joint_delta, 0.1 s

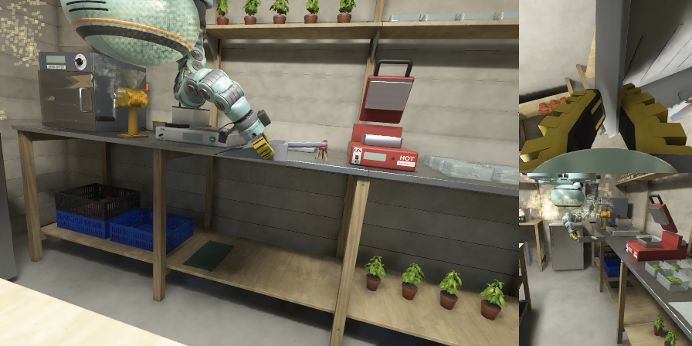R joints 123 11 13 17 65 -32 -50, 66 -390 922, 45 -51 -74, 88 36 29, 3. Torso joints 688. Camera -649 -575 1008, 94 27 -20, 29 -95 8

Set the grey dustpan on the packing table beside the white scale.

R500501501499503498502497
